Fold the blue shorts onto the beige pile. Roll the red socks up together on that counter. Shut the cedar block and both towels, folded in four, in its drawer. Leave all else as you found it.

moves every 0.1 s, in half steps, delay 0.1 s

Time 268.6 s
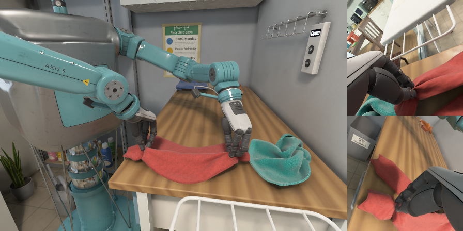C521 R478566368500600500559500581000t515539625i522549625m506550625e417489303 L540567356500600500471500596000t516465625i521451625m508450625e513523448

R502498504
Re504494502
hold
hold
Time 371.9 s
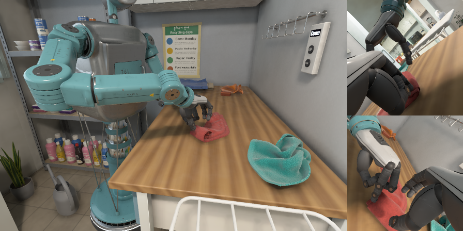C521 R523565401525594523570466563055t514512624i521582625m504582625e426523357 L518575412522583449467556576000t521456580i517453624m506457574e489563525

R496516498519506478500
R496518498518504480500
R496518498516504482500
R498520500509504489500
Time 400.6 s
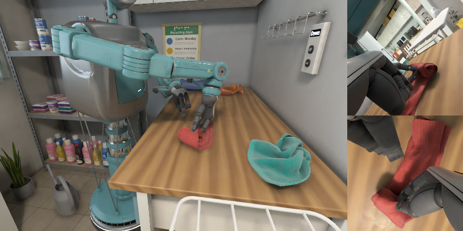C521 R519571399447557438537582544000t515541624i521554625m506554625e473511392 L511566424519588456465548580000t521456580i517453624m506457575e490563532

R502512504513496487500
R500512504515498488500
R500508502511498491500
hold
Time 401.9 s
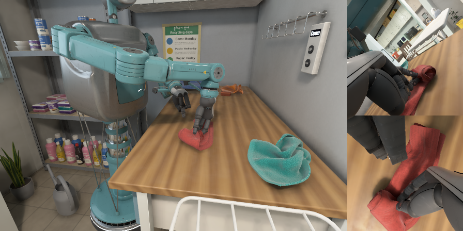C521 R520574400454568443542573553000t515542624i520555625m502552624e469513387 L510565421519587455465549580000t521456580i517453624m506457575e489563529

L490498445494500497500
Rm503490495 L490498445494500497500
Rt505535481 L491498451494500497500
L492500463492500497500
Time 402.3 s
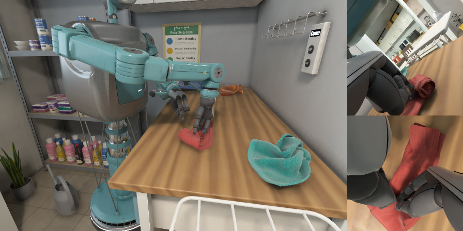C521 R520574400454568442542573553000t515542624i521554625m503550624e469513387 L508565409521585451466553578000t521456580i517453624m506457575e487563519

L495500473494500497500
L498504480496500498500
L500508484
L499514488
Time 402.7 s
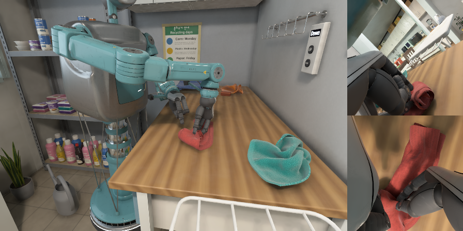C521 R520574400454568443542573553000t515542624i521554625m503551624e469513387 L508566404523583449467556576000t521456580i517453624m506457575e485563516

L501520490
L501524492
L501528494
L500522496
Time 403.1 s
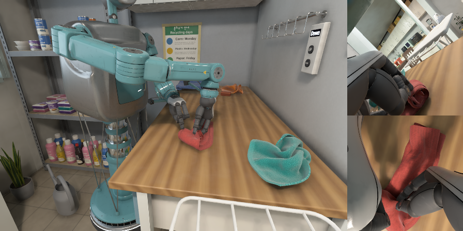C521 R520574400454568443542573553000t515542624i521554625m503551624e469513387 L508571402523583449467556576000t521456580i517453624m506457575e483564515

L502516498
L502510500
hold
hold
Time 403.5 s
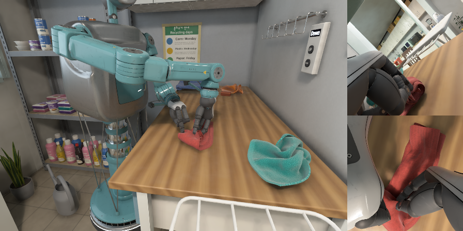C521 R520574400454568443542573553000t515542624i521554625m503551624e469513387 L508573402523583448467556576000t521456580i517453624m506457575e483564516

hold
R498500498t503529485i498481491m502494496
R496498496t501508495i499497497m501507499
R496498496t499484500i499515500m501520501e499492494
R496496496t498477501i499519500m500517501
R498494498t499473501i499521500m500519501
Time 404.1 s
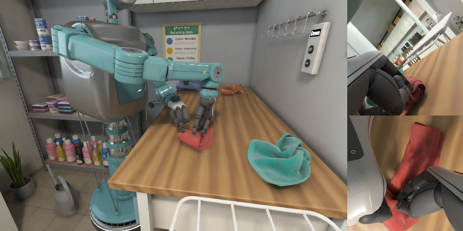C521 R519574399454568442543574553017t515532624i521565625m504564625e469512385 L508573402523583448467556576000t521456580i517453624m506457575e483564516

R500496498502500500500t500485500i500510500m500514500
R502496500504502498500t500496500m500513500
R504496502507502495500m500511501
R509496505509502493500
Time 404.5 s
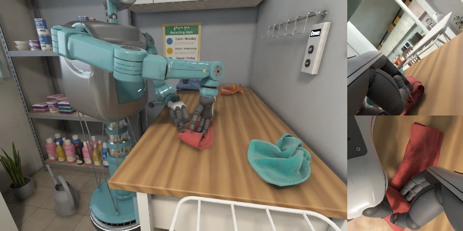C521 R519572399455570444544572554042t515518624i521575625m504574624e468511384 L508573402523583448467556576000t521456580i517453624m506457575e483564516

R513494508509500493500i500499500
R513494508511500493500m500504501
R509490505513502489500m500501501
R504486498518504484500m500497501
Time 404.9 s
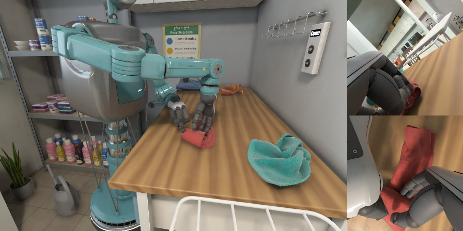C521 R522571401458576450548565559044t515519625i521574625m504581625e467511382 L508573402523583448467556576000t521456580i517453624m506457575e483564516

R499480492522502480500m500494500
R495474489525502479500
R495470489525502479500
R495474487525504479500m500498500
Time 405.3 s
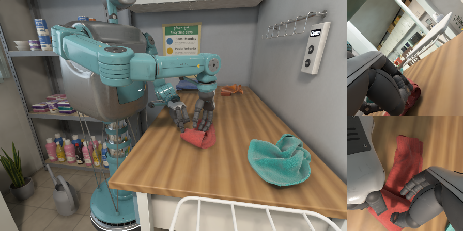C521 R522567400470588464557547567041t515519625i521574625m504576626e458512372 L508573402522583448467556576000t521456580i517453624m506457575e483564516

R494478485525504479500
R492486485527502479500
R492492483527502479500
R488498483525502479500
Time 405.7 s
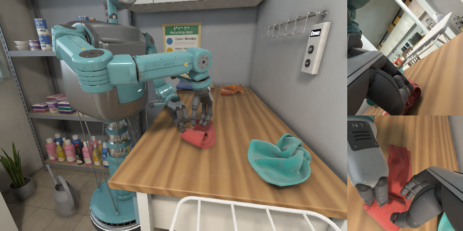C521 R521563398484597482564524573040t515519625i521574625m504574626e447515363 L508573402522583448467556576000t521456580i517453624m506457575e483564516

R484498482525502477500e437514469
R480498480525502477500
R476498477525502477500
R474502477525502479500
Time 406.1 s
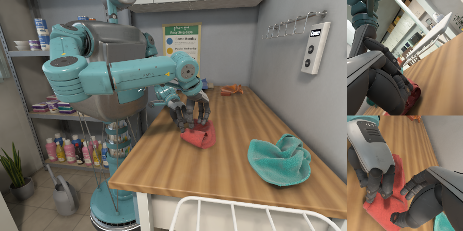C521 R518563394503600503568496574040t515519625i521574625m504574626e433519357 L508573402522583448467556576000t521456580i517453624m506457575e483564516

R472502477523502478500
R476502479518502482500
R484500484513502487500
R493500491509500495500
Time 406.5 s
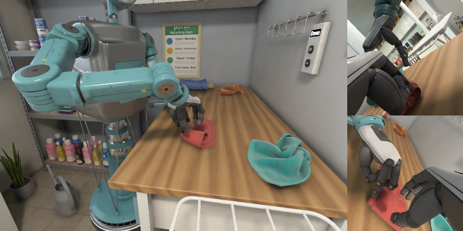C521 R514563390515598515567478571040t515519625i521574625m504574626e421522355 L508573402522583448467556576000t521456580i517453624m506457575e483564516

hold
R500502500500500500500
hold
hold
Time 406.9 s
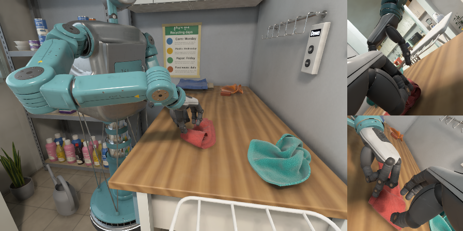C521 R513563390517597518567475570040t515519625i521574625m504574626e421522355 L508573402523583448467556576000t521456580i517453624m506457575e483564516

R498504500504500496500t500497500i500503501m500503500
R494506497509502491500m500504500
R492510495516502486500i500503500
R492514495518504480500
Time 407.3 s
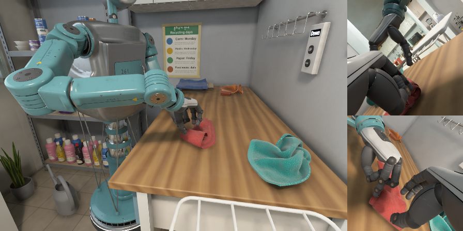C521 R513563389521595522566469568045t515517625i521577626m504577626e417525355 L508573402522583448467556576000t521456580i517453624m506457575e483564516

R494518495521504478500
R494518495521504478500
R494520495521504478500
R494520495520504480500
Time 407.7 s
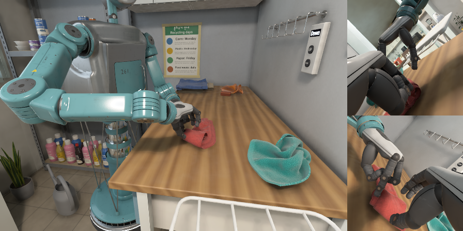C521 R512567389536586535561449561046t515516625i521578625m504578626e411532359 L508573402522583448467556576000t521456580i517453624m506457575e483564516

R496520498516502486500
R500518500507502491500
R502518502502502496500
R502518502
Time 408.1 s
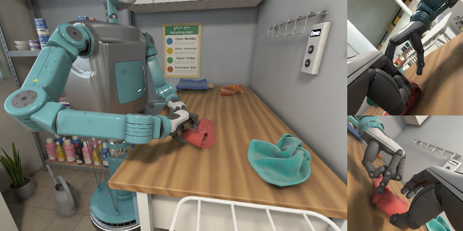C521 R512570389545579542557438554047t515516625i521578625m504578626e409538362 L508573402523583448467556576000t521456580i517453624m506457575e483564516

R502516502
R502512500
R500506500
hold
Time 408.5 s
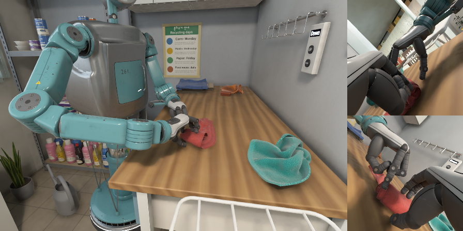C521 R512573389545579542557438554046t515517624i521578625m504578626e410539363 L508573402523583448467556576000t521456580i517453624m506457575e483564516

Rt500499500
hold
Rt500503500i500497500m500497500
Rt500509500i500492500m500491500
R502502502t500512500i500488500m500487500
R504502502502498498500t500511500i500488500m500487500
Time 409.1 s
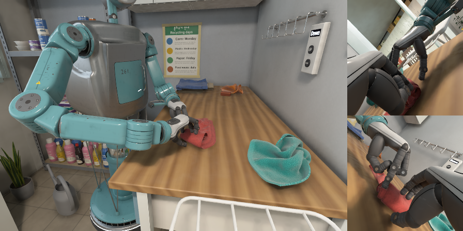C521 R512574389545579542558439554032t515524624i521571625m504571626e410539363 L508573402523583448467556576000t521456580i517453624m506457575e483564516

R504502502t500511500i500488500m500487500
R504502502t500509500i500495500m500494500
R504504502t500503500i500495500m500495500
R502504502502500498500t500502500e502498498
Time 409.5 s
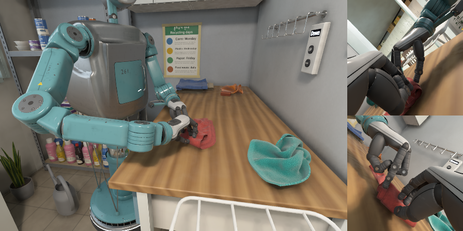C521 R513574390545578543557438554011t515534625i521561626m504560626e411540364 L508573402523583448467556576000t521456580i517453624m506457575e483564516

R502502502t501511496i499490497m500494498e500500498
R502502502t503524491i499484494m500490496e502502502
R504504504500500498500t503525489i499483493m500490495e502504504
R504504502t502517493i499488495m500493497
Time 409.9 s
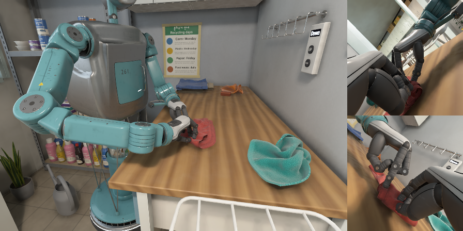C521 R514575390546577544556436553000t515540623i521555624m504555625e411540364 L508573402523583448467556576000t521456580i517453624m506457575e483564516

R502504502502500498500t502514495i499490497m501495498
R502504502t501510496i499492497m501496498
R504504502t501507498i500494498m501497499
R504504502t501505499i500496499
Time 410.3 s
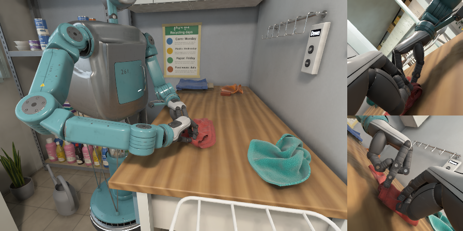C521 R514575391547576545555435553000t515540623i521555625m504554624e412541365 L508573402523583448467556576000t521456580i517453624m506457575e483564516

R504504502500500498500t500503499i500497499m500498500
R502504502502500498500t500502500i500498500m500499500
R502502502t500501500
Rt500501500i500499500
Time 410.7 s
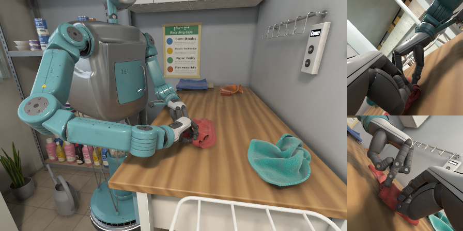C521 R515576391547575546555434552001t515538624i521555625m504554625e413542365 L508573402523583448467556576000t521456580i517453624m506457575e483564516

hold
Rt500501500
Rt499500500
hold
Rm500499500
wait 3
R502498500496498504500 L500494502
R502496502493498507500 L498488504
R504492502489498511500 L497482508
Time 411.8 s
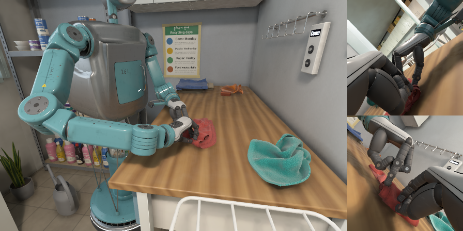C521 R515576391545578544556437554002t515538624i521555625m504554625e413541364 L508572402523583448467556576000t521456580i517453624m506457575e483564516

R504490502487498513500 L497480512
R506488505484496514500 L496478514
R507488507484496516500 L496480516502500502500
R507486507482494518500 L496482520504498502500
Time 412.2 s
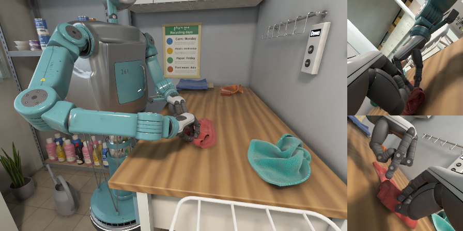C521 R516574392535586536560450562002t515538624i521555625m504554625e416535361 L507567405522583449467556576000t521456580i517453624m506457575e484564517

R509486509478492520500 L496482522506496503500
R511484513478490520500 L493484525508496503500
R510484515477490522500 L493486529508496503500
R512486515475490521500 L494486532508494503500
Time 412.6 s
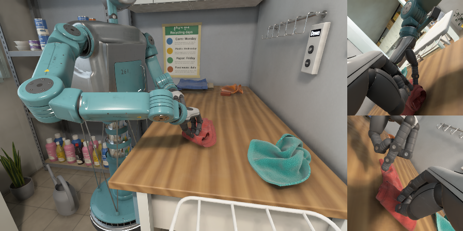C521 R517571394520595523562470573002t515538624i521555625m504554625e424528358 L505564411522586454464551578000t521456580i517453624m506457575e484564519

R512486517476490519500 L496486532506494503500
R512488517476490519500 L501490530506494503500
R512490517476488519500e555468508 L503494530506496503500
R512492517476488519500t501500500 L503494530506496503500
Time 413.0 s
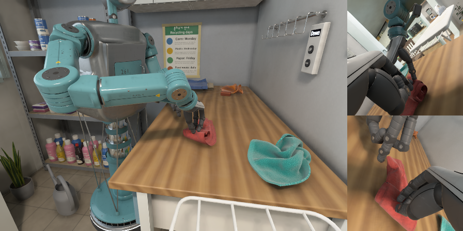C521 R519568397503600503558496582001t515538624i521555625m504554625e435521359 L505562419522588459459547578000t521456580i517453624m506457575e483565522

R512492517474488517500 L503496530506496503500
R512492519474488515500 L505496529506496503500e510498515
R512494517474488515500 L507496529504496502500e524494521
R512496519474488515500t500499500i500503500m500504500 L505496529504494502500e530490523
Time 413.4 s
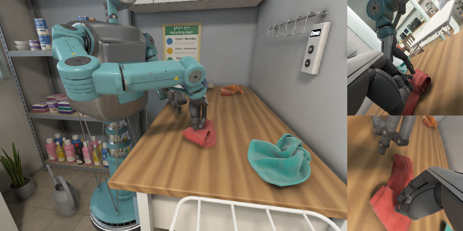C521 R521567400493599486551515585001t515538624i521555625m504553625e447516364 L506561424521590462456544578000t521456580i517453624m506457575e486564525

R510496519474488515500 L505500529504494502500e520492520
R507498513485492510500 L504498517
R502500504
R500500500500500500500
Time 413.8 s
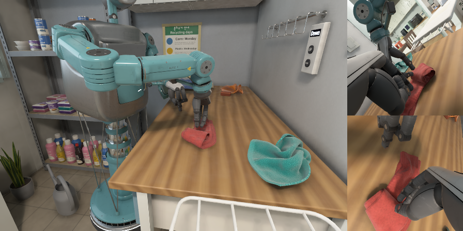C521 R522567402487596474544529585005t515537624i521557625m504557625e454513368 L507561428521591464454542578000t521456580i517453624m506457575e488563528

hold
hold
hold
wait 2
R497498494504502496500t500498500i500502500m500502500
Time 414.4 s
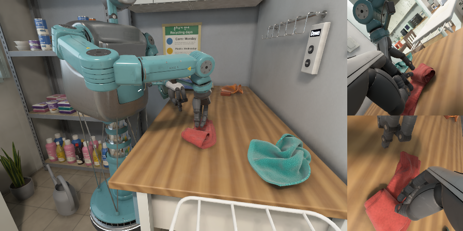C521 R522567402487596474544529585006t515537624i521558625m504557625e454513368 L507561428521591464454542578000t521456580i517453624m506457575e488563528

R493496487511506493500t500492500i500507500m500508500
R490494481517508490500t500487500i500513500m500513500
R488496479520510486500t500483500i500517500m500516500
R486496478522512484500t500486500i500514500m500513500
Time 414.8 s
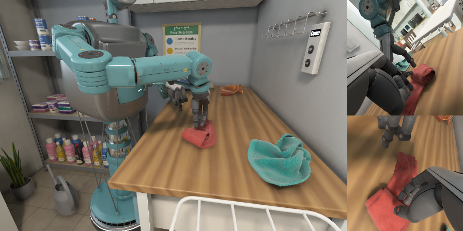C521 R521566400492598483549519585023t515528624i521566625m504567625e447515363 L507560428521591464454542578000t521456580i517453624m506457575e488563528

R486496478524514485500
R486498478524512485500
R488500481524512485500
R488500483524512485500
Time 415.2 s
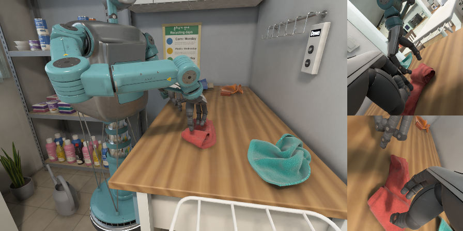C521 R518565396502600501558498581045t515517624i521577625m504577625e435519358 L507560428521591464454542578000t521456580i517453624m506457575e488563528

R488500485524512485500
R488502485522512484500
R487504487522510482500
R487510488520508480500
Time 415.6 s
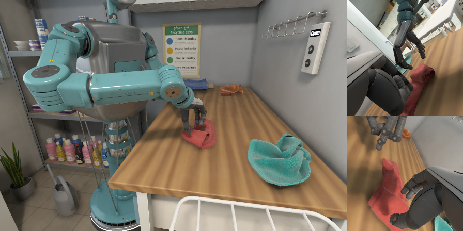C521 R516565393515597517564478574046t515517624i521578625m504577625e424524356 L507561428521591464454542578000t521456580i517453624m506457575e488563528

R487514488520508480500
R489518489520510480500
R491520491520510480500
R493522493518506484500
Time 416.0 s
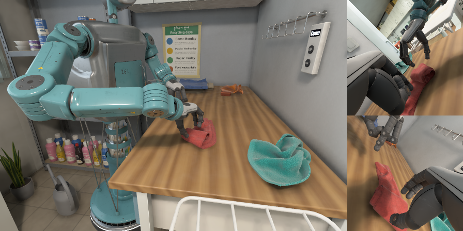C521 R515568391530590530563457564046t515517624i521578625m504577625e415530358 L507561428521591464454542578000t521456580i517453624m506457575e488563528

R494522495513504487500e483522510
R498520500507504493500
R500520500502502498500
R500516500
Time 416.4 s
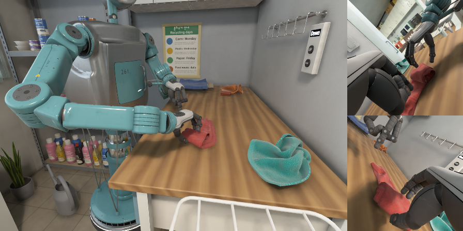C521 R514572391538585536562447558046t515517624i521578625m504577625e413534359 L507561428521591464454542578000t521456580i517453624m506457575e488563528

R500512500
hold
hold
Rt500503500i500498500m500498500
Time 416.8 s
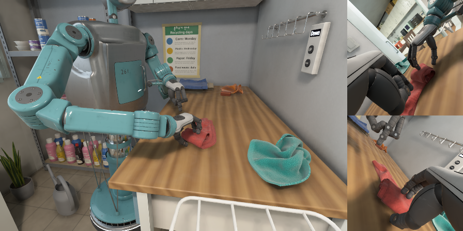C521 R514574391538585536562448558045t515517624i521578625m504577625e413534360 L507560428521591464454542578000t521456580i517453624m506457575e488563528

R502502502502500498500t500505500i500496500m500495500
R502504502502500496500t500505500
R502502502505500494500t500504500i500496500m500495500
R502502502505500494500t500504500i500496500m500495500
R502504502505500494500i500496500m500495500
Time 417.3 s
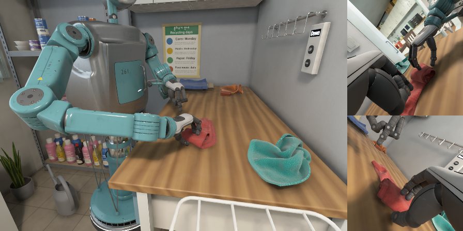C521 R514575391540583538560444557035t515522624i521573625m504571625e413537361 L507561428521591464454542578000t521456580i517453624m506457575e488563528

R504504502504500496500t500503500i500496500m500495500
R502504502504500496500t500504500i500496500m500495500
R502504502505500494500i500496500m500495500
Rt500503500i500496500m500495500
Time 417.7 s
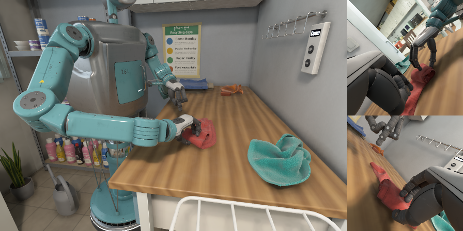C521 R515575392543580541558441555025t515526624i521568625m504565625e413539363 L507560428521591464454542578000t521456580i517453624m506457575e488563528

R504502502502500496500t500504500i500496500m500495500
R504504502505500494500i500496500m500495500
R502504502505500494500t500504500i500496500m500495500
R502504502505500494500t500504500i500496500m500495500
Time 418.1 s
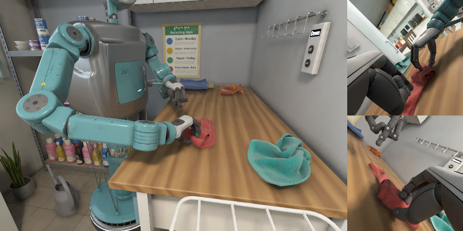C521 R516576392546577544556436553015t516531624i521563625m504559625e413541365 L507561428521591464454542578000t521456580i517453624m506457575e488563528

R502504502505500494500t500504500i500496500m500495500
R502504502504500496500t499504500i500496500m500495500
R502502502504500496500t500504500i500495500m500494500
R504504502504500496500t500505500i500495500m500494499
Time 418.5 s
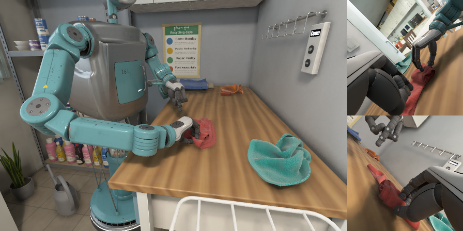C521 R516576393548575546554433551008t515534624i521560625m504555626e414543366 L507560428521591464454542578000t521456580i517453624m506457575e488563528

R504504502502500496500t500506500i500494500m500493499
Rt500501500i500494500m500493499
R502504500500500498500i500492499m500497498
Ri500491498
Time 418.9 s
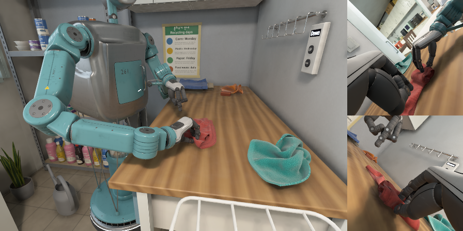C521 R517576393550572547552431550005t515534625i521556627m504552628e414544367 L507560428521591464454542578000t521456580i517453624m506457575e488563528

R500506500t500504499m500496498
Rt501517494i498488495m500491496
Rt503530488i497480491m501486494
Rt505539481i497474486m502484491
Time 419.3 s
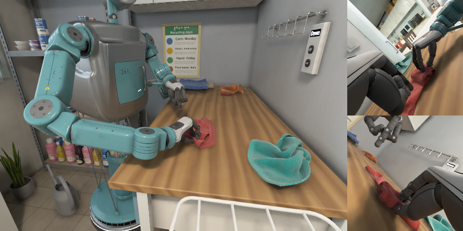C521 R517576393551572547552431550002t515535625i522553626m503552627e414544367 L507561428521591464454542578000t521456580i517453624m506457575e488563528

Rm502484491
hold
R500504500i497475487
hold
Rm502483491
R500504500500500502500t505539481
R502500502495498508500
R504498502491498511500
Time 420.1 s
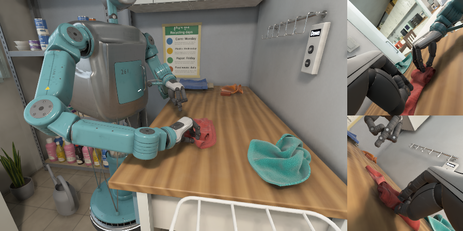C521 R517576393549574547553432551002t515535625i522553626m503552627e414543367 L507560428521591464454542578000t521456580i517453624m506457575e488563528

R506492505484498518500
R507488509479496522500
R509486509477494524500
R511486511475492523500i497475487 L500500502
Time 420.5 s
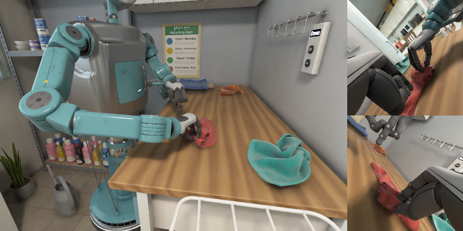C521 R518574395536586537560448561002t515535625i522552626m503551627e418536362 L507560428521591464454542578000t521456580i517453624m506457575e488563528

R511484511475492523500e539450478 L500500504
R511482511475490521500e544452485 L501500508502498500500
R513482513475490521500 L503500510
R512484515475490521500 L503500510
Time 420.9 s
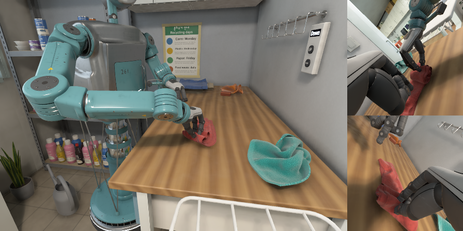C521 R519571397519596522562471573002t515534625i521552626m503550627e427526359 L507560430522591465453542578000t521456580i517453624m506457575e488563529

R512486515475490521500t505540480 L503500510
R514488516475490521500 L501500510502500502500
R514490518476488519500 L501500510
R512490517474488517500 L501500510
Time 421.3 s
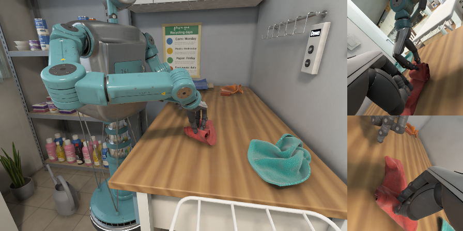C521 R522569399504600505559494581001t515534625i521551626m503550627e439520361 L507560432521591465453540578000t521456580i517453624m506457575e488563531

R512492519474488517500 L503500510
R512492519474486515500 L503500510
R514494520474486515500 L503500510
R514496522474486517500 L501500512
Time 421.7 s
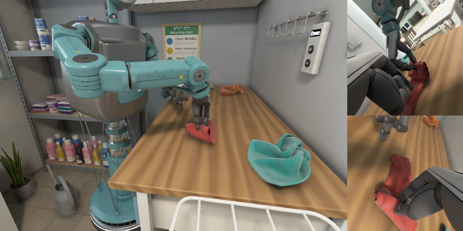C521 R524567402492599485550517585001t515534625i521551626m503549626e450515366 L508560434521591465453540578000t521456580i517453624m506457575e489563533

R511496523472486517500 L501502512
R511498523472486515500 L503502512
R509500523472486513500 L503500512
R509502523472486513500e547476546 L503498512
